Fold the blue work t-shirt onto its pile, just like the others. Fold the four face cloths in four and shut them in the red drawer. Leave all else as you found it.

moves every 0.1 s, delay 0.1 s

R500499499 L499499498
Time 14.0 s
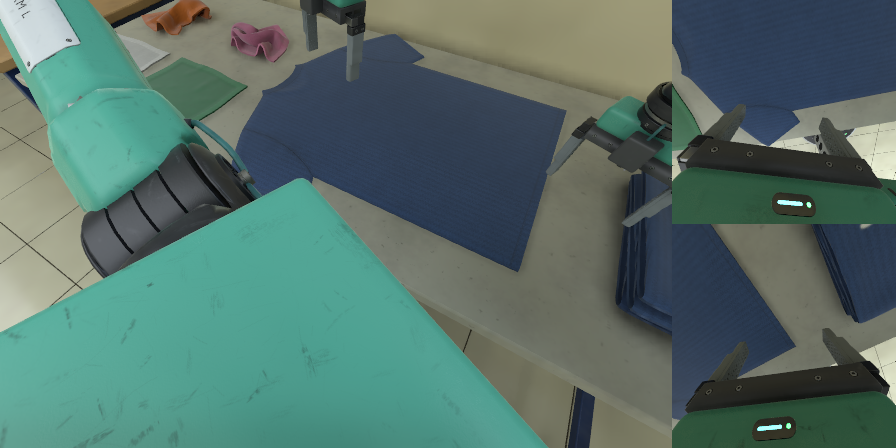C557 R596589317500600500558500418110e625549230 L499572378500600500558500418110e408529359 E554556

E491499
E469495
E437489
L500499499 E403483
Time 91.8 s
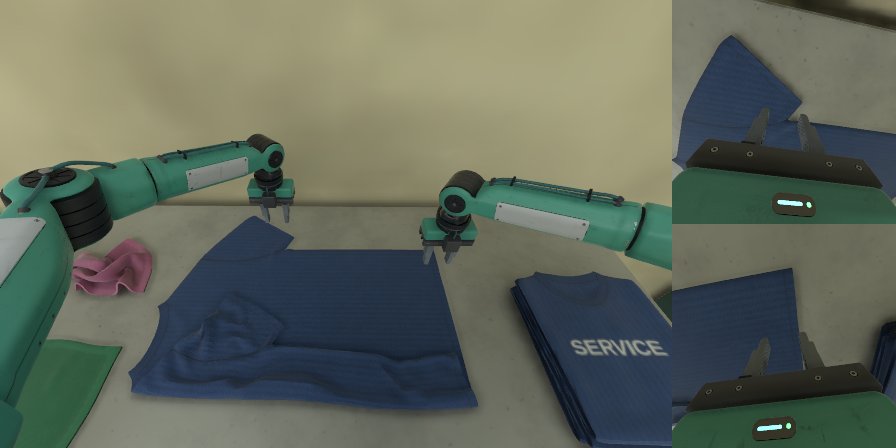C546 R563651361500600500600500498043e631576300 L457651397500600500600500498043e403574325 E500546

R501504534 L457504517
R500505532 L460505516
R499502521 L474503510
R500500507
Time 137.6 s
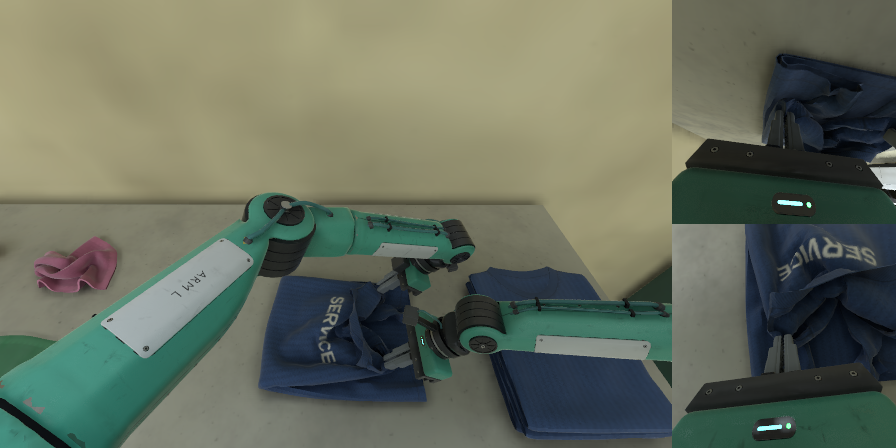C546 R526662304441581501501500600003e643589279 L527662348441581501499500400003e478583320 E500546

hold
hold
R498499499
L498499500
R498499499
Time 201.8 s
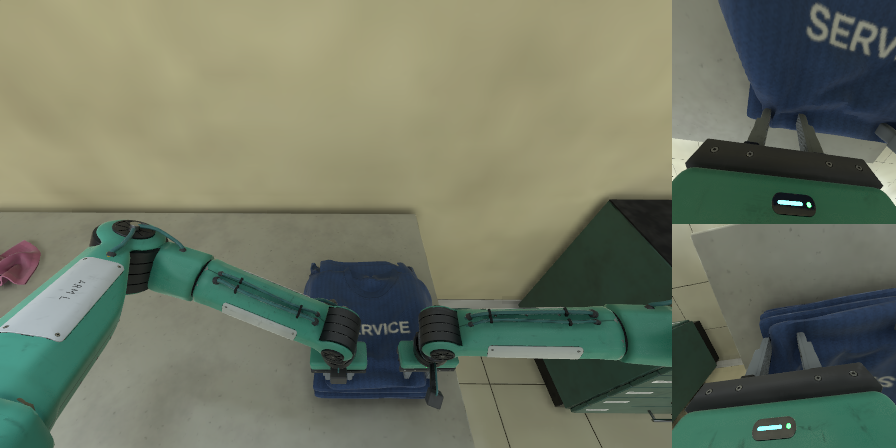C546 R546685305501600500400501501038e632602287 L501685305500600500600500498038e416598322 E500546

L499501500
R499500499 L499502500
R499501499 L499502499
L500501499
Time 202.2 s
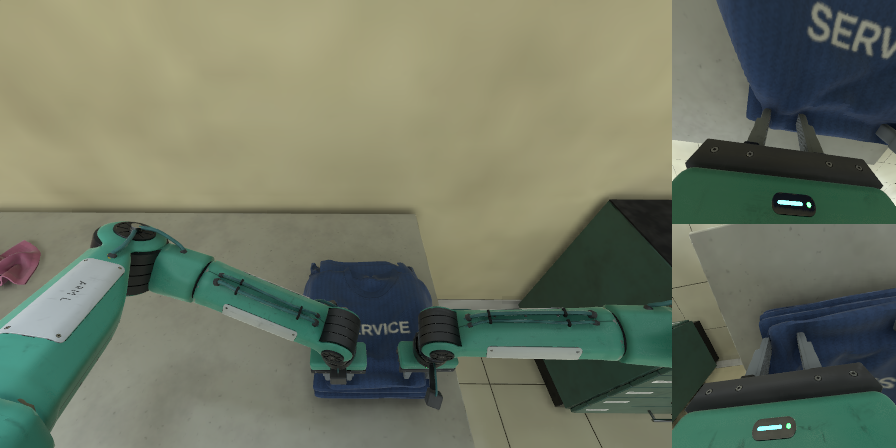C546 R546686305501600500400501501038e632602287 L501686305500600500600500498038e416598322 E500546

L500501499
R500500499
R500501499 L499501499
hold
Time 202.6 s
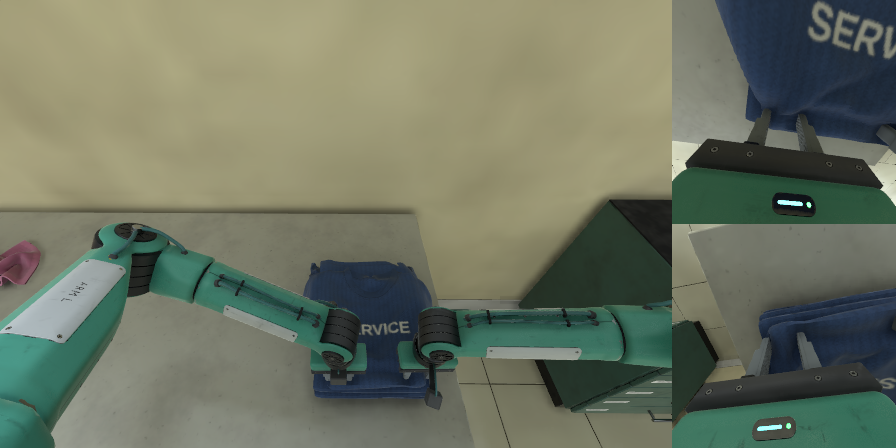C546 R546686305500600500400500501038e632602287 L501687305500600500600500498038e416599322 E500546

L499501499
R499501499500500500494 L499501499500500500494
L500501499
hold
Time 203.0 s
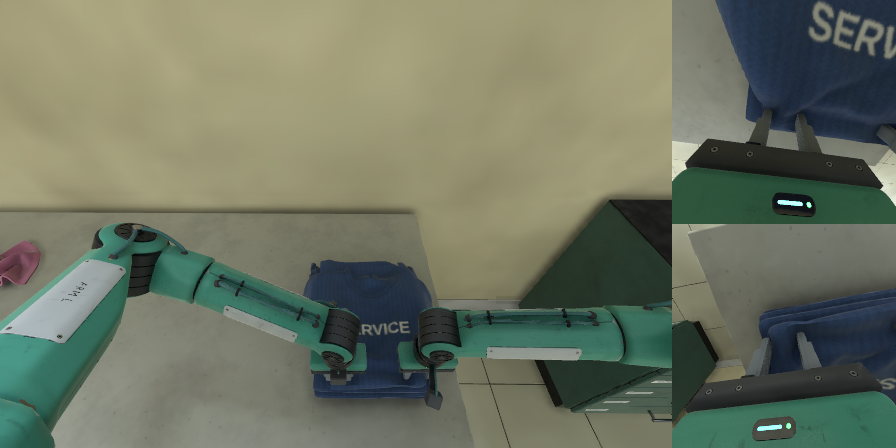C546 R546687305500600500400500501032e632602287 L500687305500600500600500498032e416599322 E500546

L500501499
R500501499500500500495 L500501499500500499495
R499501499 L501501499
R499501499500500500494 L501501499500500500494
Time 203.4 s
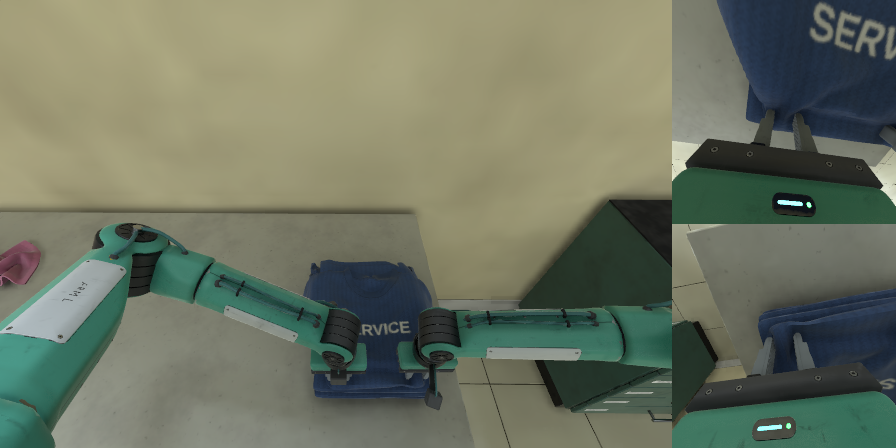C546 R546687305500600500400500501028e632602287 L501687305500600500600500499028e416599322 E500546

R498501499 L502501499
R499501499500500499494 L502501499500500500494
R498501499 L502501499
R498502499500500500493 L502501499500500499494
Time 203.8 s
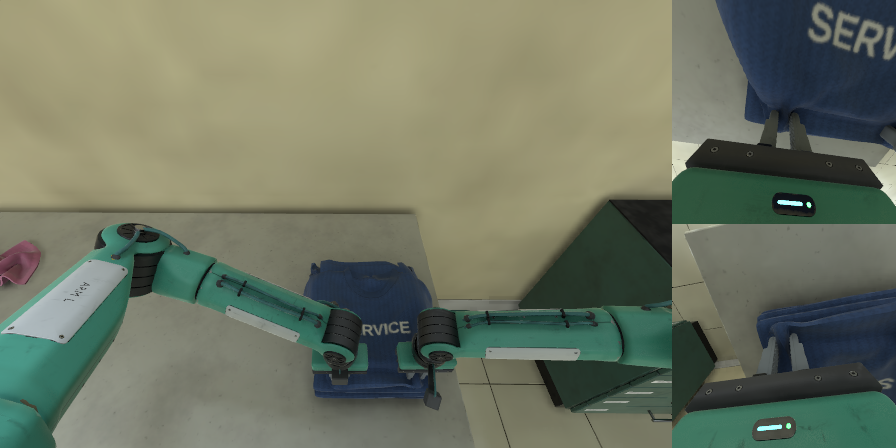C546 R546687305500600500400500501017e632603288 L501687305500600500600500499017e417599322 E500546

R498501499
R499501499500500500496 L501502499500500500496
R498502499 L501501499
L501501499
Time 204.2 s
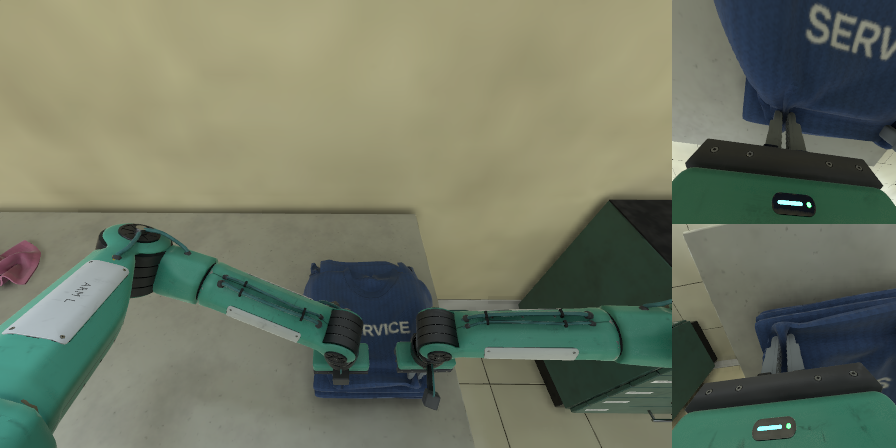C546 R545686306500600500400500501009e632603288 L502687305500600500600500499007e418599322 E500546

R499501499
L500502499
hold
L500501499
R499501499
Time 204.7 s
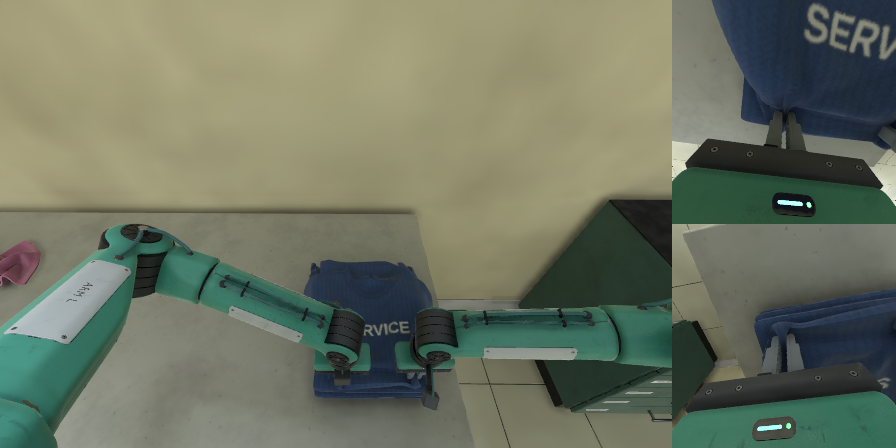C546 R545686306500600500400500501009e631603288 L502687305500600500600500498006e418599322 E500546

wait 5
L499502499
hold
hold
L499501499
hold
hold
hold
R499502499
L499502499
R499501499
hold
hold
hold
L499501499
hold
hold
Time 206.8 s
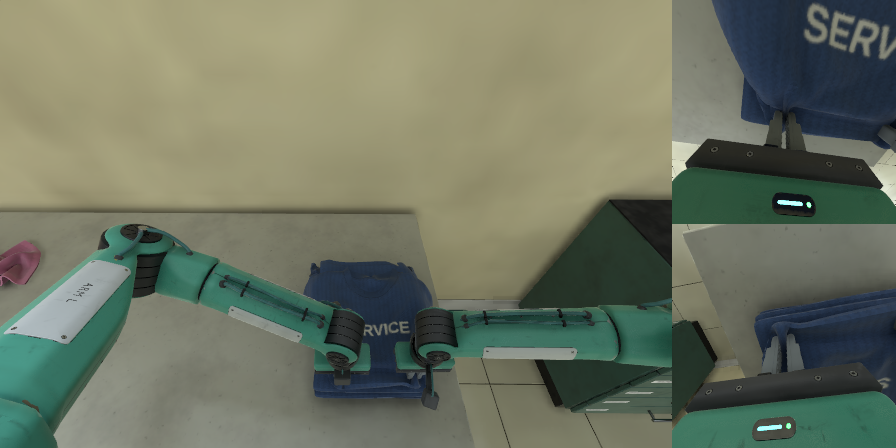C546 R545686306500600500400500501009e631603288 L502687305500600500600500498006e418599322 E500546

hold
L499502499
hold
hold
hold
hold
hold
hold
L499501499
hold
hold
L499502499
hold
hold
hold
hold
hold
hold
hold
hold
hold
hold
hold
L499501499
hold
hold
L499502499
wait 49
R499498499 L499498499
R500494499 L499494500
R500491500 L499490501
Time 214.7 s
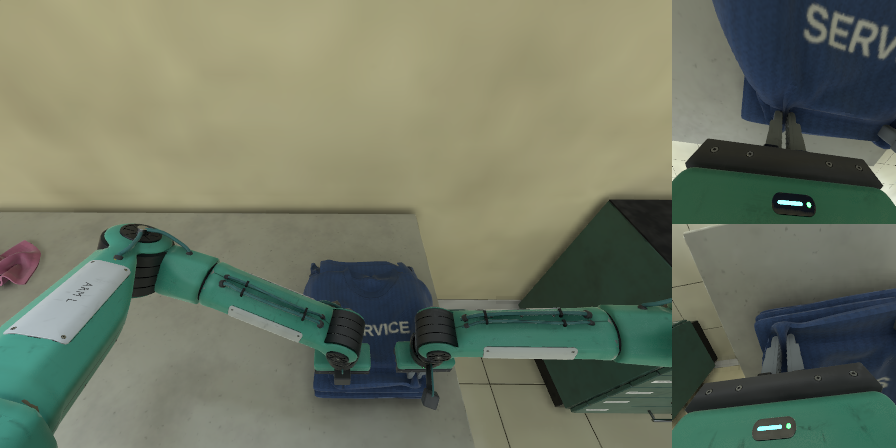C546 R545685305500600500400500501008e631602288 L502686305500600500600500499006e418599322 E500546

R500489500 L499488501499500499495
R499488501 L498487501
R499487501 L498486502
R499485502499501499500 L497484504500501500500
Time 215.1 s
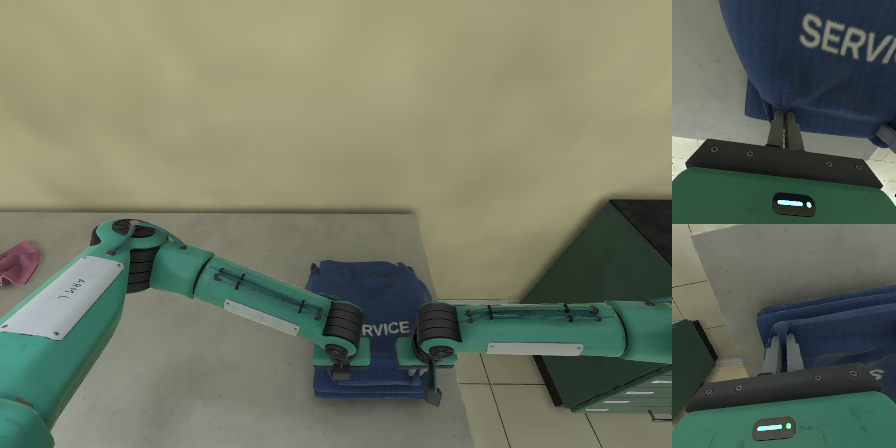C546 R545681306500600500400500501008e632601288 L502682306501600499600499499004e416597322 E500546

R498482503499503500500 L496482505500502500500
R496480504500504500500 L493480507500503501500e494483505
R494479504 L491479509500503501500e492480505
R493481503500503499500 L491481510500503500500
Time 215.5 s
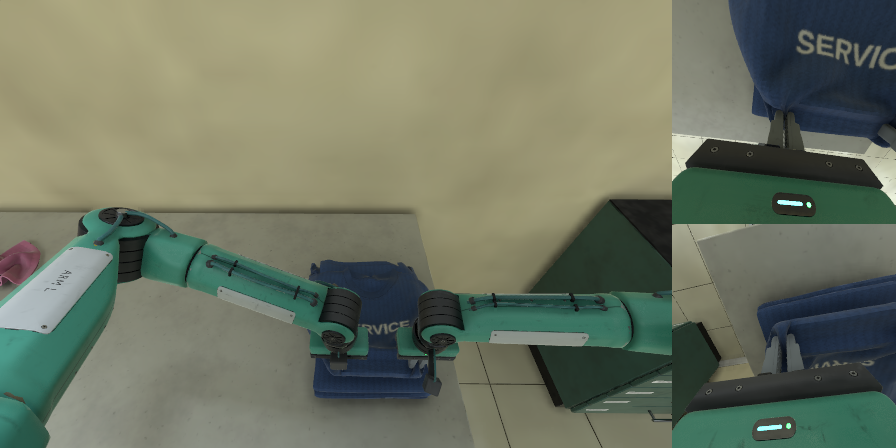C546 R544674307500600500400500505008e632598289 L501674309500600499600500495004e414592324 E500546

R492484503500504499500 L490485510500503500500
R489489501500506500500 L488490510500505500500
R487492499500507500500 L486493510501508500500
R484494498500508500500 L483494511501509500500
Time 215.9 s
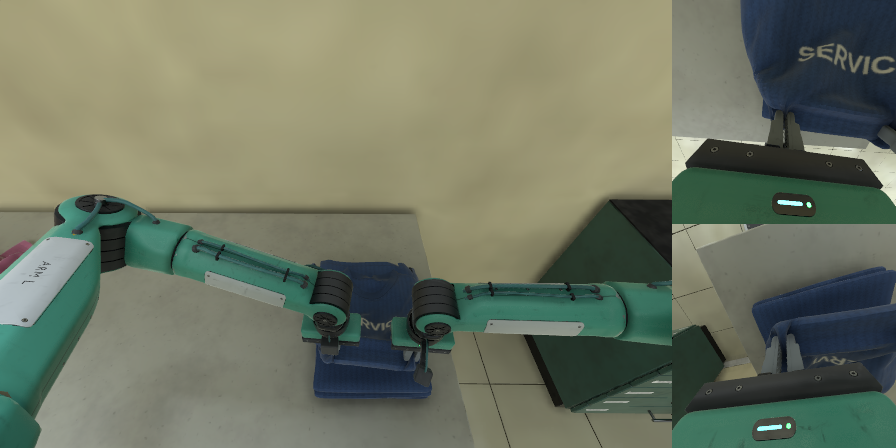C546 R540668309500600500401500511008e630597292 L497668313501600499599499489004e410586324 E500546

R481494498500509499500 L481495511500508501500
R478495498500509499500 L479496512500508501500
R476496498500509500500 L478496513500509500500
R474497498500509500500 L477496512500509500500
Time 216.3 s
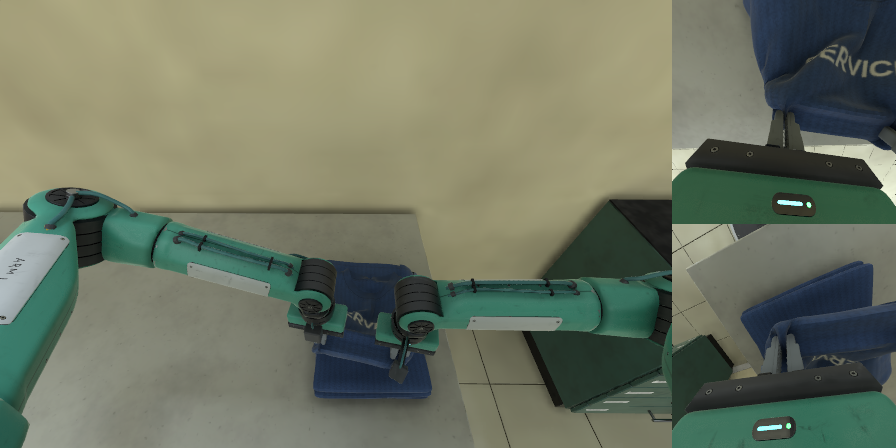C546 R532666309500600500403500523008e624600297 L490666319501600499597499477004e403582323 E500546

R474497498500509500500 L477497512501509500500e483488495
R474498498500509499500 L477498512501509500500
R474499498500509499500 L477499512500509500500
R474500498500508500500 L478500512500509501500
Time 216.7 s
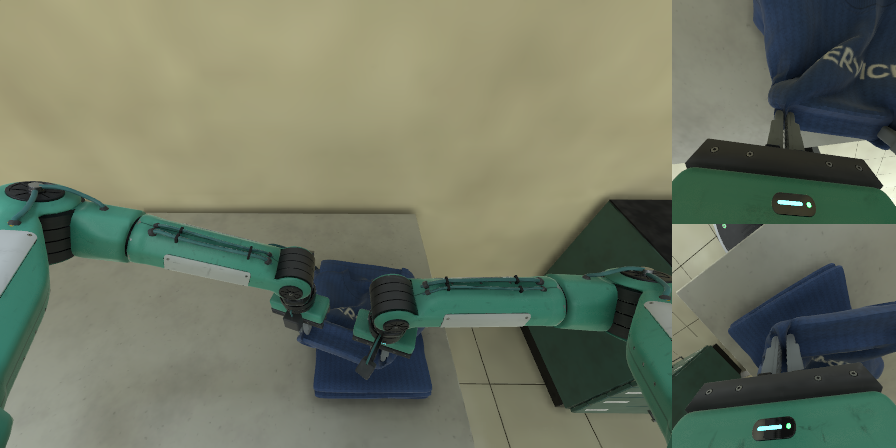C546 R520665309500600500407500537008e612606303 L480665324501600499593499463004e393576320 E500546

R474500498500509500500 L479500512501509501500
R475501498500509500500 L479501512501509500500
R474501499500509500500 L479501511500509500500
R473501499500509500500 L478502511500508501500
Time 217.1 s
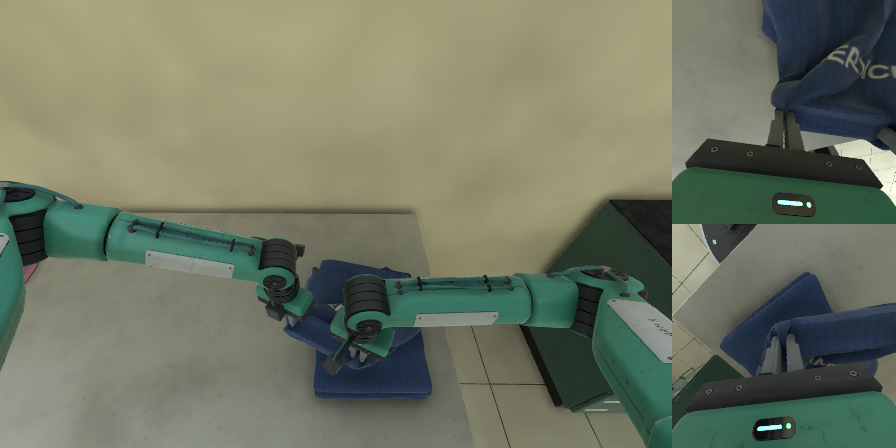C546 R510665309500600499413500548008e602610306 L471666330501600499587499451004e387574317 E500546

R472502499500509500500 L478502512501508501500
R472503498500508500500 L478503512501509500500e489492494
R472503498500508500500 L479503511501509500500e489492494
R471504498500509500500 L479503511500509500500e489496493
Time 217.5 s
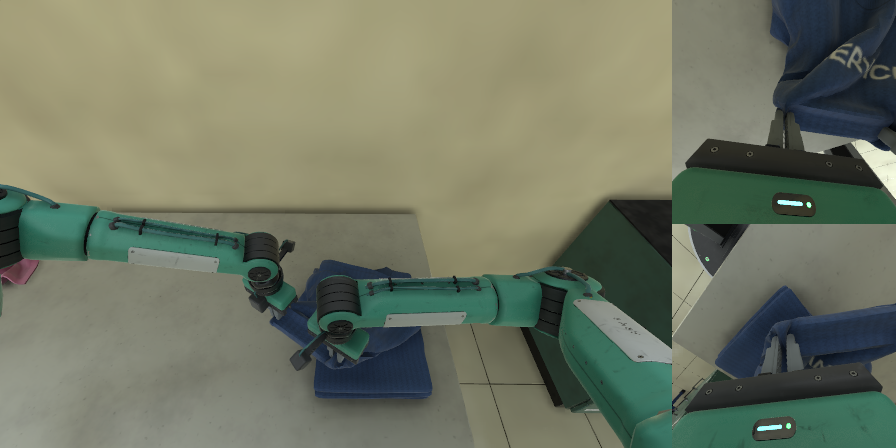C546 R500666309500600499418500557008e594614308 L464667334501600499582499442004e383572315 E500546

R473504499500509500500 L480504510500508501500
R482502499 L486503507501505501500
hold
hold
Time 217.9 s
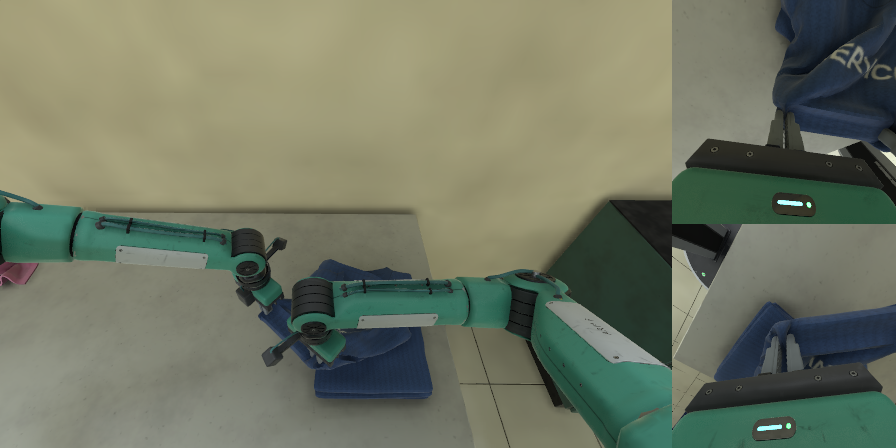C546 R491668309500600500424500565008e584617309 L458669337501600499576499435004e379571312 E500546

R502500498500500500500
hold
L500499499500500500500
hold
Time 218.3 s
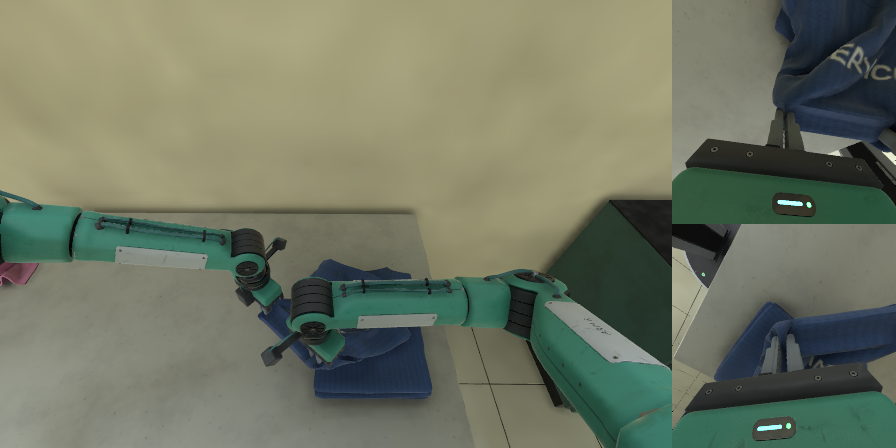C546 R490668309500600500424500565008e583617309 L457668337501600499576499435004e379571312 E500546

hold
L501499500
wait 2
R494501495500505500500 L499499503501505500500
R487501493500510500500 L497500506501510501500
